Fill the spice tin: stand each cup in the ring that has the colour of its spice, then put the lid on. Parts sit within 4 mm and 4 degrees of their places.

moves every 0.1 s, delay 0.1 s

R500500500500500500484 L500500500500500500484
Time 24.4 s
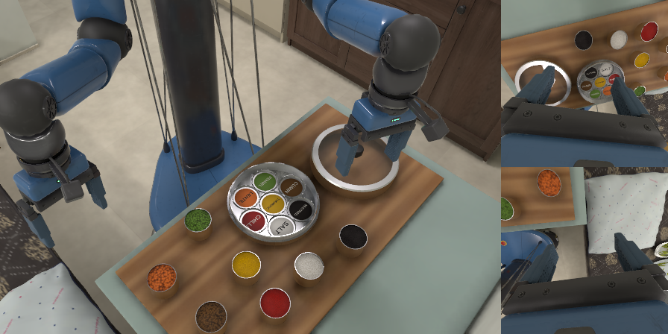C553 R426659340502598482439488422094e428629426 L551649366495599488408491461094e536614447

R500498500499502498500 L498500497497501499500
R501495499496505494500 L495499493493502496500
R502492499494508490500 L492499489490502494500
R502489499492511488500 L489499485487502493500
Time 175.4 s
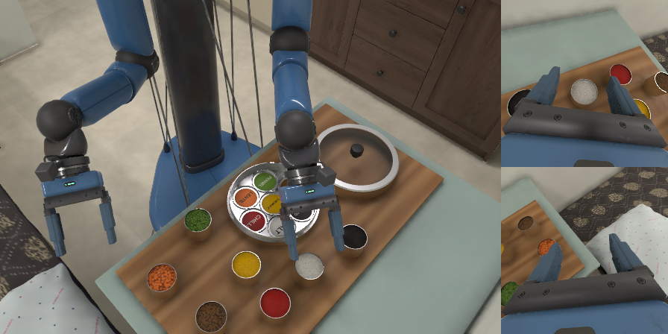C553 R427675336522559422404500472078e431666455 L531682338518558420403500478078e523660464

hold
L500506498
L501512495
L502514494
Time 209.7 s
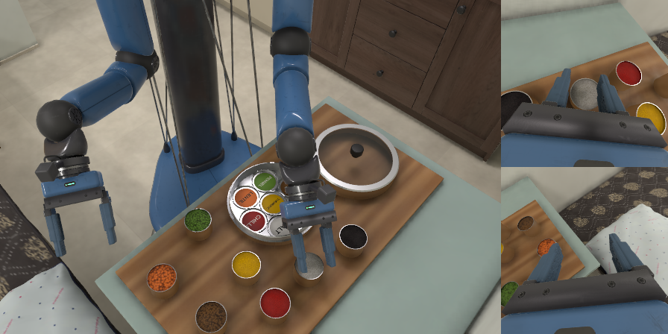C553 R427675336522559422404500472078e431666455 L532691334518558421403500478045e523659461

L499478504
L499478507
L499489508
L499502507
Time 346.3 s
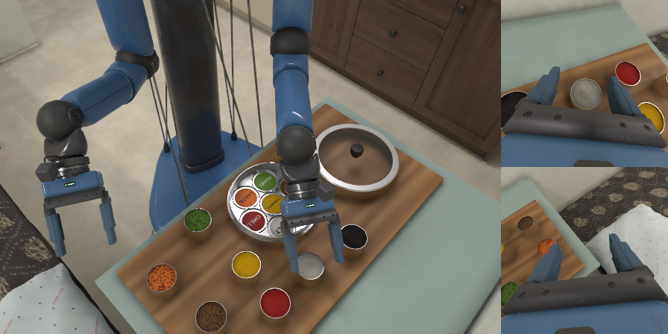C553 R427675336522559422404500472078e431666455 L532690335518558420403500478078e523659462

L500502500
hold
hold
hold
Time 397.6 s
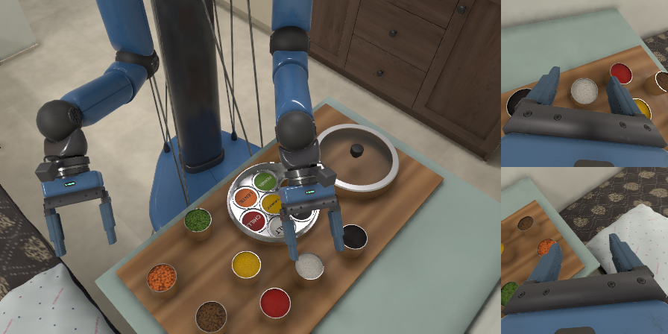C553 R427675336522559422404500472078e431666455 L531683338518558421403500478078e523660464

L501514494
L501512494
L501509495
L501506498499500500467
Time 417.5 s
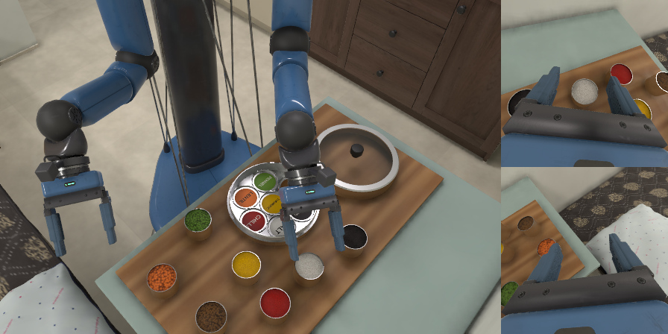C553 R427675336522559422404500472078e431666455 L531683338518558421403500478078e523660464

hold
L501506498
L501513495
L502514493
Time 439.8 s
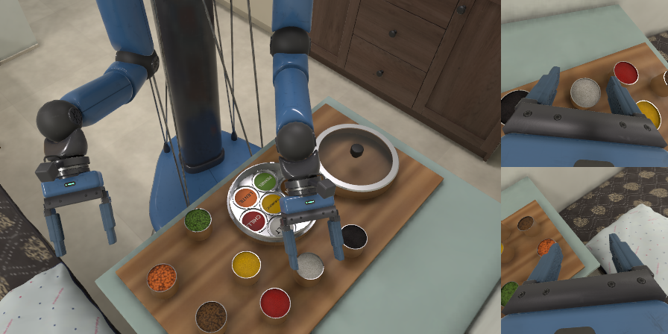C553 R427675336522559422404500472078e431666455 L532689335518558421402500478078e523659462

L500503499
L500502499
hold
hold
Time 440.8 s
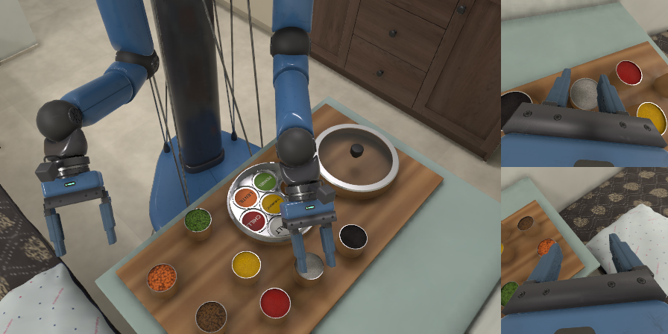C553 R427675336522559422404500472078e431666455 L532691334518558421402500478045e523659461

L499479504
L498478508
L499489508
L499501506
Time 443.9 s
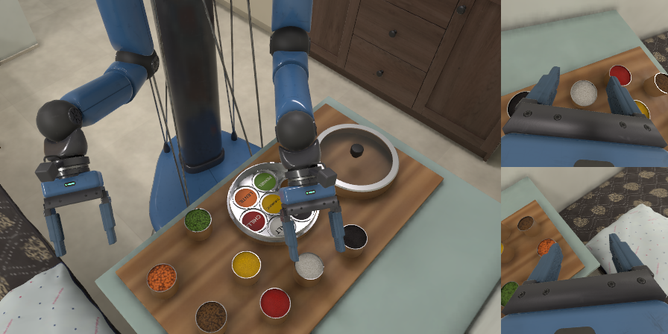C553 R427675336522559422404500472078e431666455 L531682337518558421402500478078e523659463

hold
hold
hold
L501506498
L501513495
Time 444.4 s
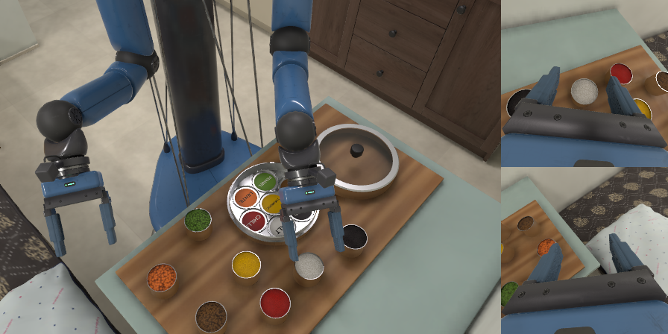C553 R427675336522559422404500472078e431666455 L531683338518558421402500478078e523660464

L501514494
L501512495
L501509496
L501506497500500500467
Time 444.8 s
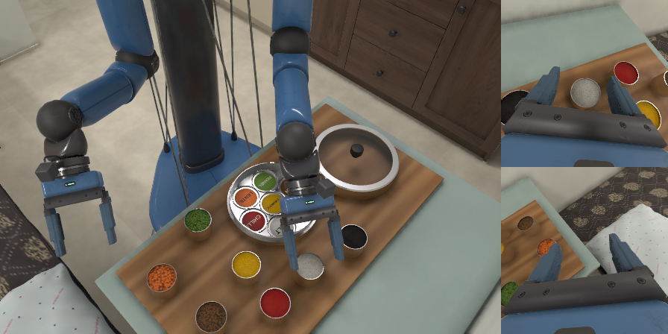C553 R427675336522559422404500472078e431666455 L532689335518558421402500478078e523659462

L500503499
L500502500
L500501500
hold
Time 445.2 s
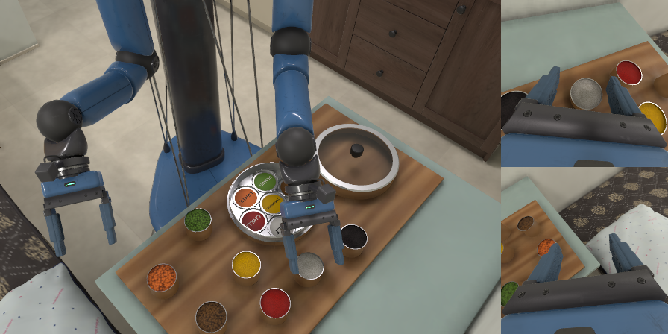C553 R427675336522559422404500472078e431666455 L532691335518558421402500478078e523659461

hold
hold
hold
hold
L500492500
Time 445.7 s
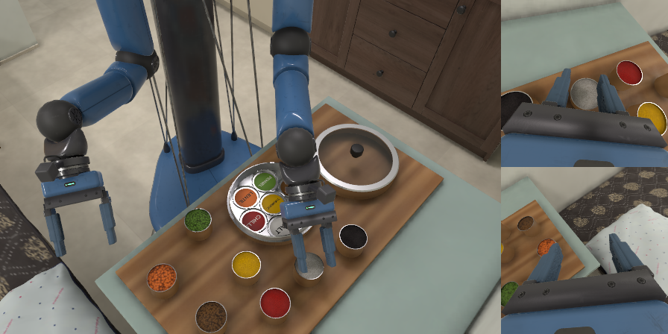C553 R427675336522559422404500472078e431666455 L532691335518558421402500478045e523659461

L500484501499500500533
L499479504
L498479508
L498488508
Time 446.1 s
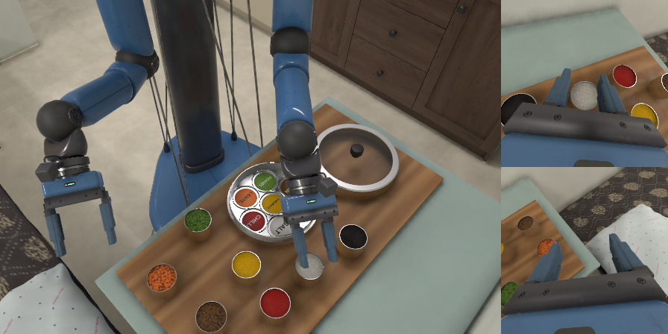C553 R427675336522559422404500472078e431666455 L532685335518557420402500478045e523659462

L499500506
L500504503
hold
L500501500
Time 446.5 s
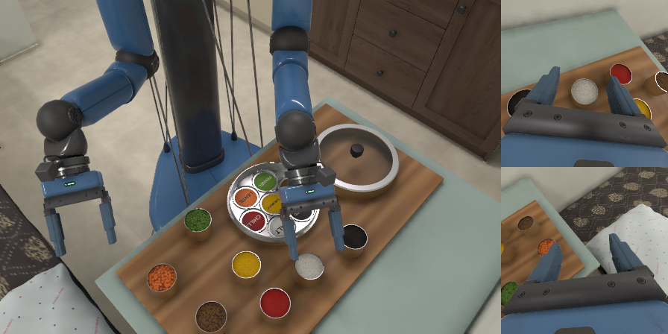C553 R427675336522559422404500472078e431666455 L531683338518557420402500478078e523660464

hold
hold
hold
L500506497
L501512494
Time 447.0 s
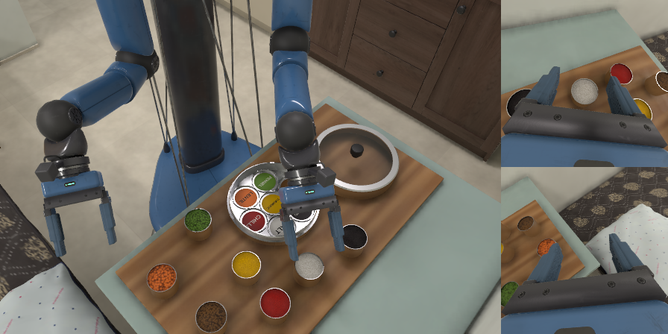C553 R427675336522559422404500472078e431666455 L531683338518557420402500478078e523660464

L502514494
L501512495
L500509496
L500506497500500500467
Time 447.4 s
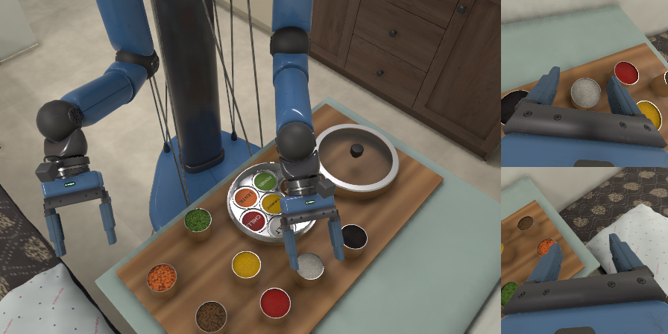C553 R427675336522559422404500472078e431666455 L532689335518557420402500478078e523659462

L501503498
L501502499
hold
hold
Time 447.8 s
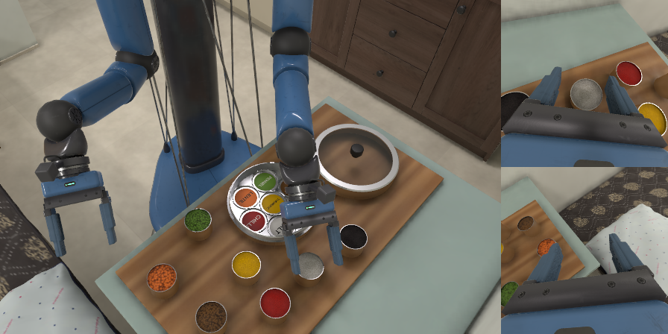C553 R427675336522559422404500472078e431666455 L532691334518557420402500478066e523659461

hold
hold
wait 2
L500492500
L499484501500500500533
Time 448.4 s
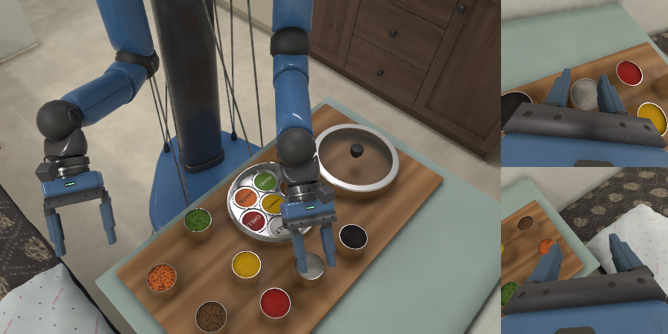C553 R427675336522559422404500472078e431666455 L532691334518557420402500478045e523659461

L499478505
L498478508
L498489508
L499501506
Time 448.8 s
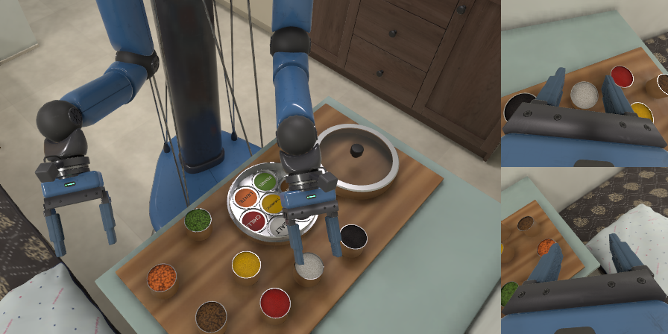C553 R427675336522559422404500472078e431666455 L531683336518557420402500478069e523659462

L500504503
L500502501
hold
hold
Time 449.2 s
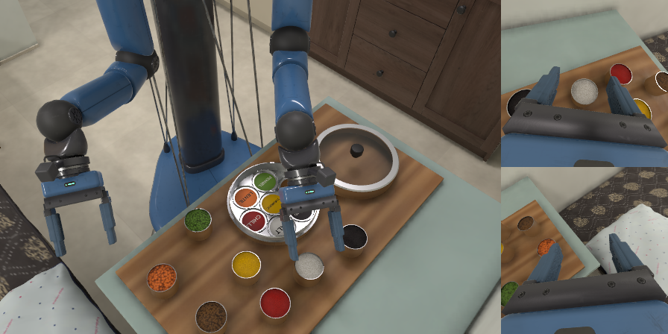C553 R427675336522559422404500472078e431666455 L531683338518557420402500478078e523660464

L501506497
L501512494
L502514493
L501512494
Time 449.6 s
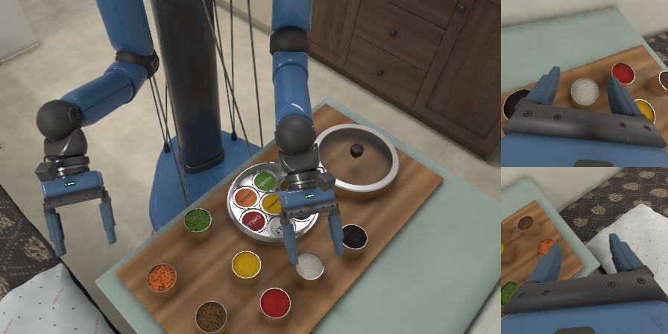C553 R427675336522559422404500472078e431666455 L531686337518557420402500478078e523659463

L501509496
L500506498500500501467
L500503499
L500502499
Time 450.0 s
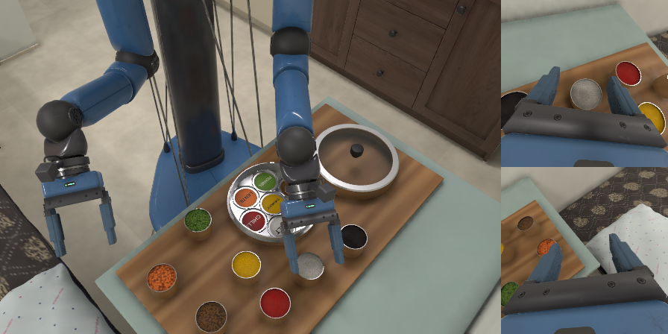C553 R427675336522559422404500472078e431666455 L532690335518558420402500478078e523659461

hold
hold
hold
hold
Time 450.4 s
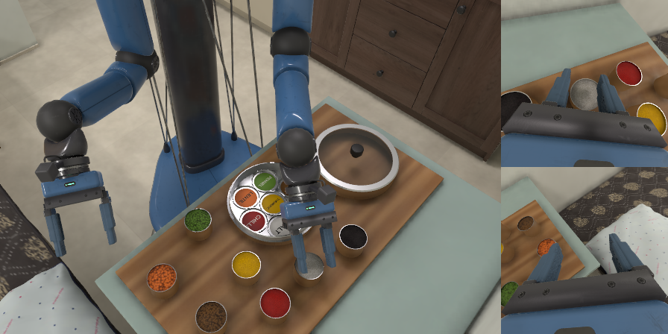C553 R427675336522559422404500472078e431666455 L532691334518558420402500478045e523659461

hold
L500492501
L500484501500500500533
L499479504
L498478507
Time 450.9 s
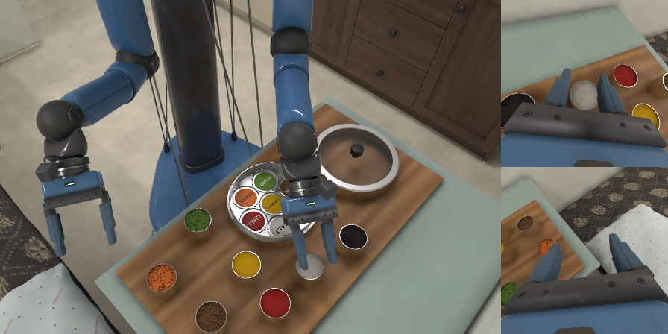C553 R427675336522559422404500472078e431666455 L532686335518558420403499478045e523659461

L498489508
L499501507
L500504504
hold
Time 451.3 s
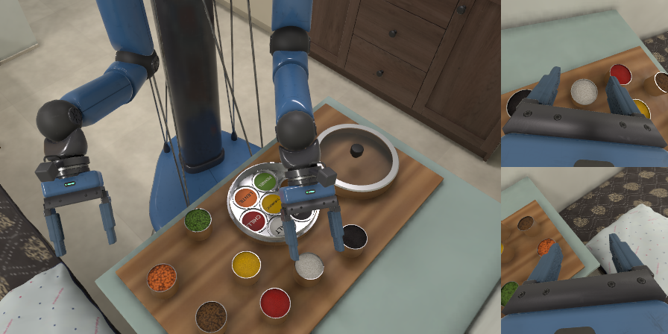C553 R427675336522559422404500472078e431666455 L531683338518558420402500478078e523660464

hold
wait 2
L500506497
L501513494
L501514494
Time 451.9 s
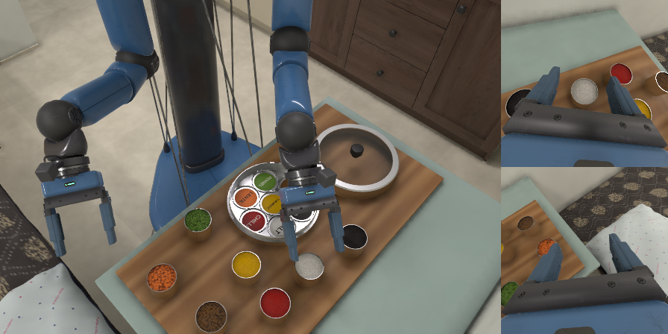C553 R427675336522559422404500472078e431666455 L531684337518558420403500478078e523660463

L501512494
L501509496
L501506498500500500467
L500503499
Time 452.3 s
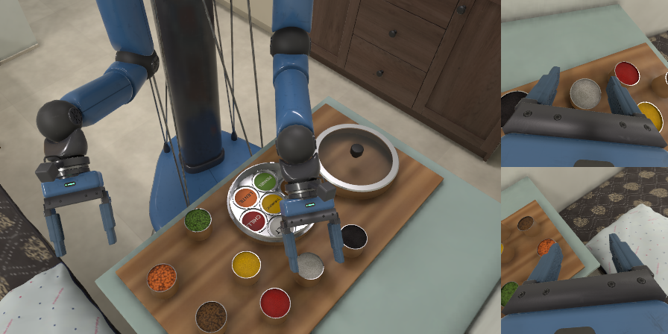C553 R427675336522559422404500472078e431666455 L532690335518558420402500478078e523659462

L500502499
hold
hold
hold
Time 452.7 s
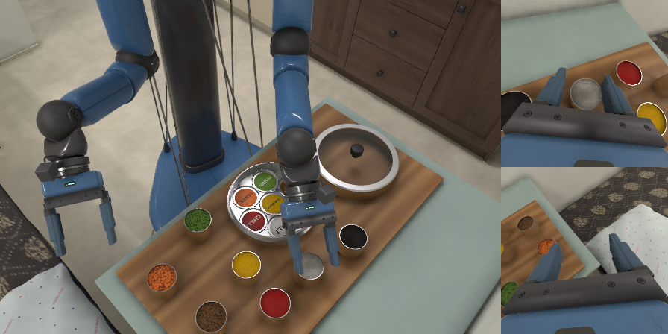C553 R427675336522559422404500472078e431666455 L532691334518558420403500478053e523659461

hold
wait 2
L500492500
L499484501500500500533
L499478504
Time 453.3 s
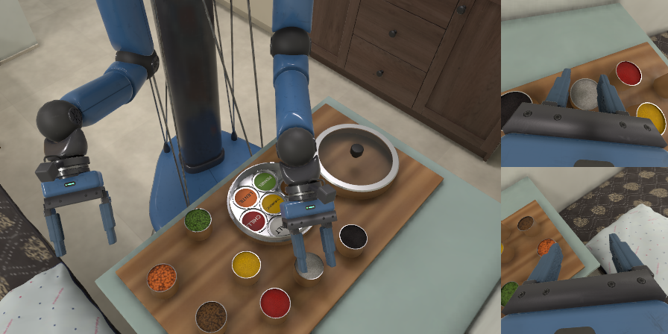C553 R427675336522559422404500472078e431666455 L532689334518558420402500478045e523659461

L499478508
L499489508
L499501506
L499504503
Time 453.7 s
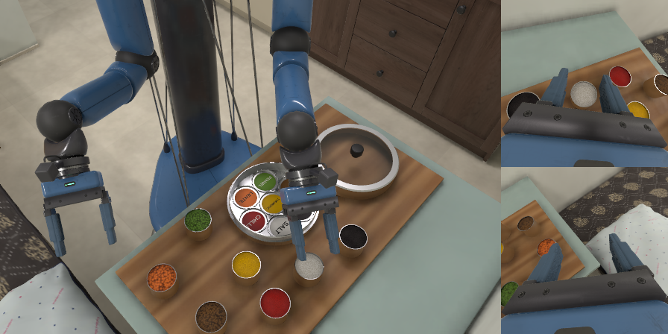C553 R427675336522559422404500472078e431666455 L531682337518558420402500478060e523659463

hold
hold
hold
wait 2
L501507498
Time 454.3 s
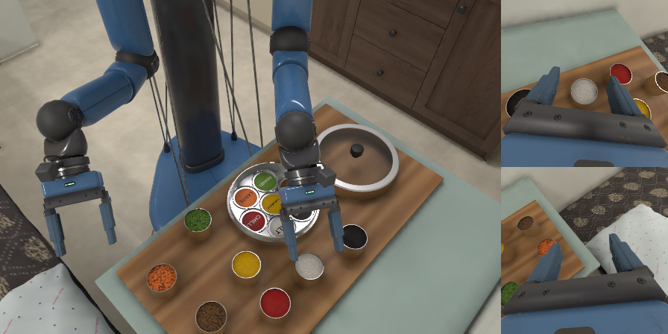C553 R427675336522559422404500472078e431666455 L531683338518558420402500478078e523660464

L502513495
L502514494
L501512494
L500509496
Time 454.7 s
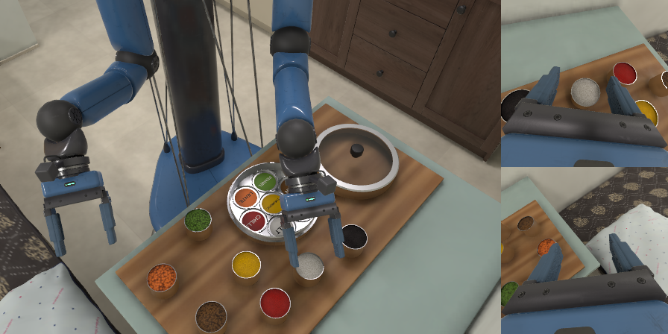C553 R427675336522559422404500472078e431666455 L532687336518558420403500478078e523659463

L500505497500500500467
L500503499
L500502500
L500501500
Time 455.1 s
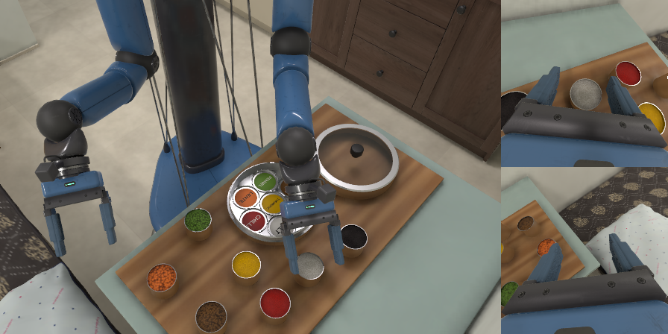C553 R427675336522559422404500472078e431666455 L532690335518558420403500478078e523659461

hold
hold
hold
hold
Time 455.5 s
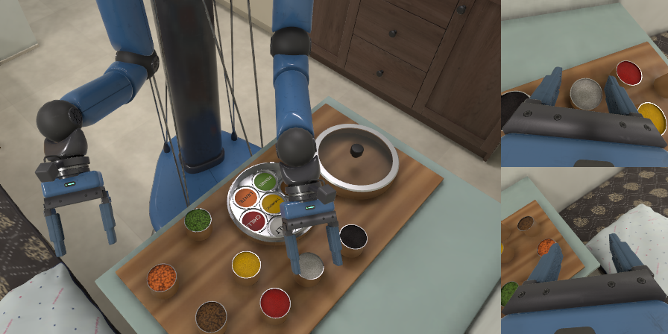C553 R427675336522559422404500472078e431666455 L532691334518558420403500478064e523659461

hold
hold
L500492500
L500484501500500500533
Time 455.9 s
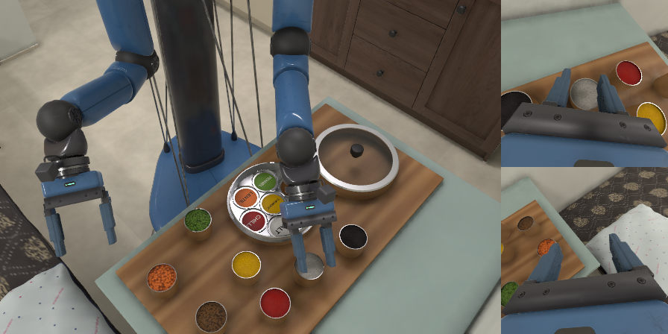C553 R427675336522559422404500472078e431666455 L532691334518558420403500478045e523659461

L499479504
L498479507
L498489508
L499501507
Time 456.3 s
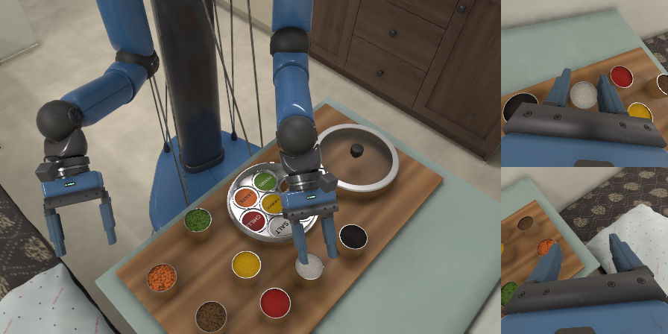C553 R427675336522559422404500472078e431666455 L531683336518558420402500478047e523659462

hold
hold
hold
hold
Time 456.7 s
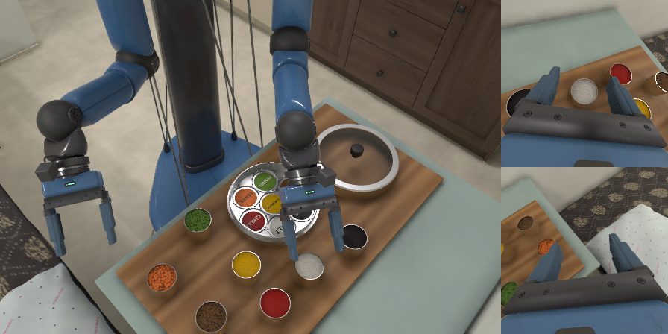C553 R427675336522559422404500472078e431666455 L531683338518558420402500478078e523660464

hold
L501507498
L501513495
L501514494
L501512494
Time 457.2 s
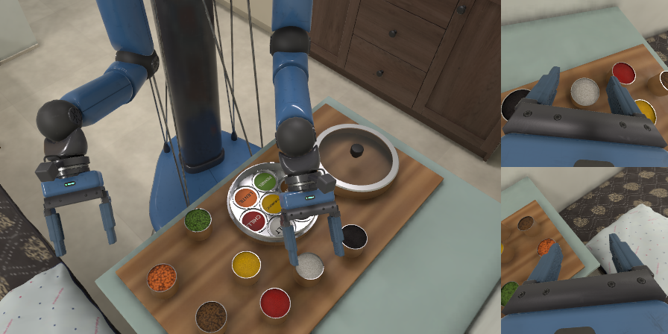C553 R427675336522559422404500472078e431666455 L531686337518558420403500478078e523659463

L501509496
L501506497500500500467
L500503499
L500502500
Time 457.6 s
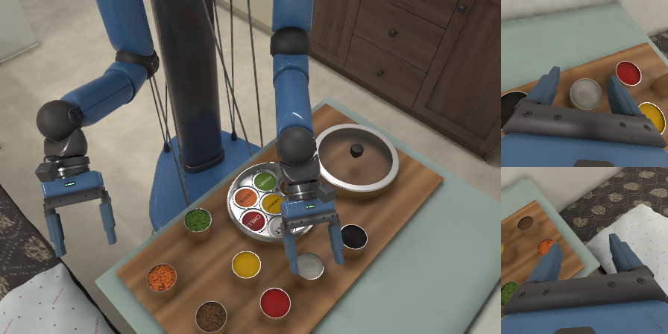C553 R427675336522559422404500472078e431666455 L532690334518558420403500478078e523659461

hold
hold
hold
hold
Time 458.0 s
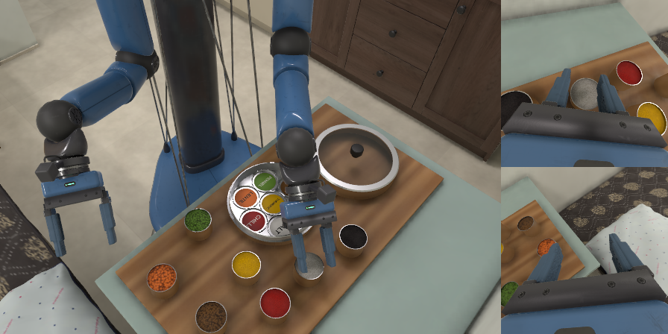C553 R427675336522559422404500472078e431666455 L532691335518558421403500478045e523659461

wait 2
L500492500
L500484501500500500533
L499479504
L498478507
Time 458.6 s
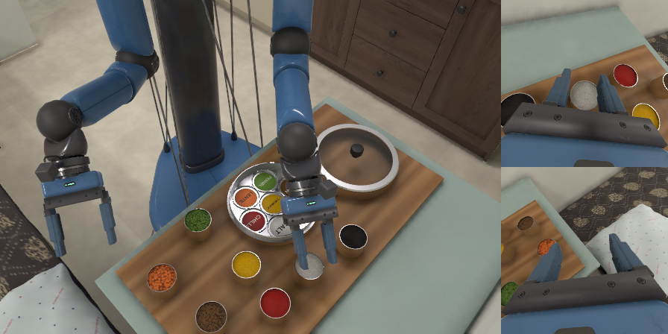C553 R427675336522559422404500472078e431666455 L532686335518558420403500478045e523659461

L498489508
L499501506
L500504503
hold
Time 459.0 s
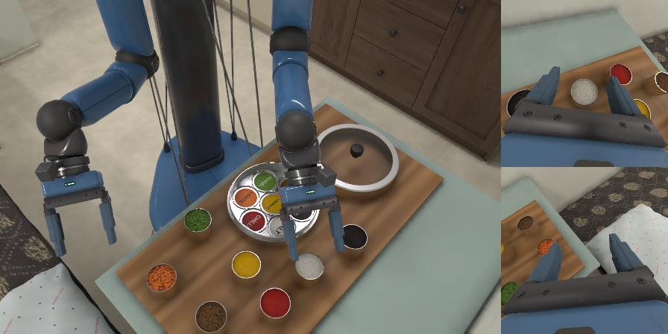C553 R427675336522559422404500472078e431666455 L531683338518558420402500478078e523660463

hold
hold
L500506498
L501513495
L501514494
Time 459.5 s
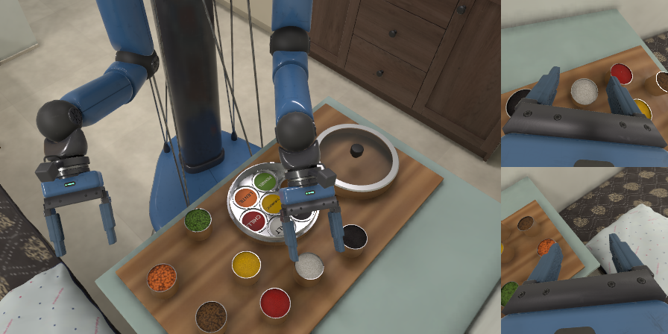C553 R427675336522559422404500472078e431666455 L531684337518558421403500478078e523660463

L501512494
L501509495
L501506497500500500467
L500503499
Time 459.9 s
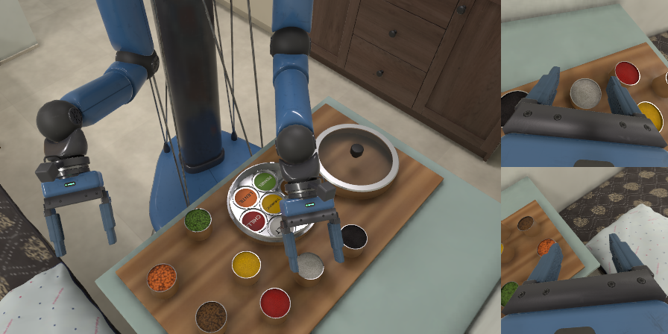C553 R427675336522559422404500472078e431666455 L532690335518558421403500478078e523659461

L500502500
hold
L500500500
hold
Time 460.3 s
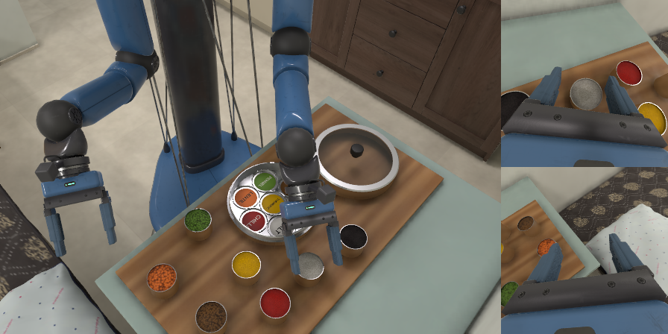C553 R427675336522559422404500472078e431666455 L532691334518558421403500478066e523659461

hold
hold
hold
L500492500
L500484501500500500533
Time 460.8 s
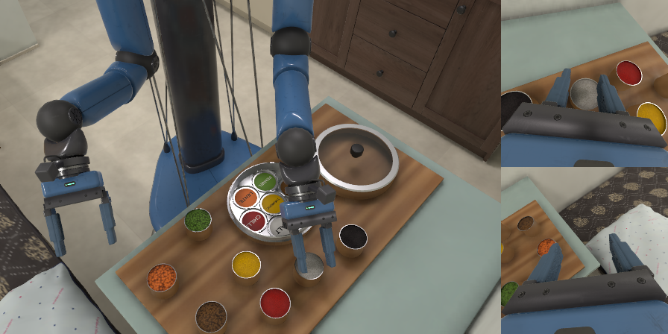C553 R427675336522559422404500472078e431666455 L532691334518558421403500478045e523659461

L499478505
L498478508
L498489508
L499502506
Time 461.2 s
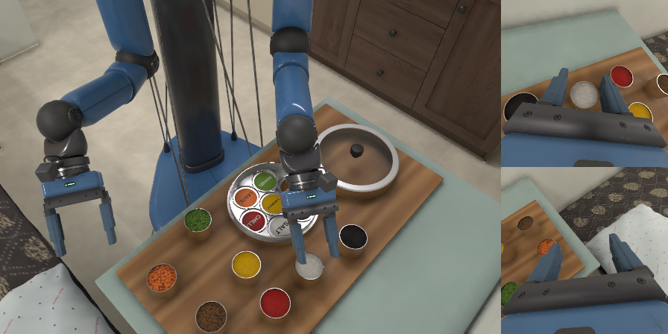C553 R427675336522559422404500472078e431666455 L531682336518558421402500478060e523659462

hold
hold
hold
L500500501
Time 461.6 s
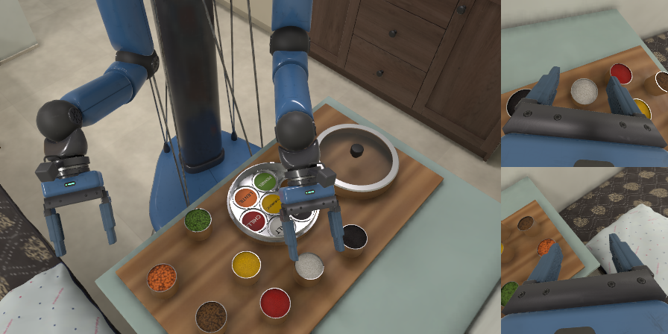C553 R427675336522559422404500472078e431666455 L531683338518558421403500478078e523660464

L500501500
L501506498
L501512495
L501514494
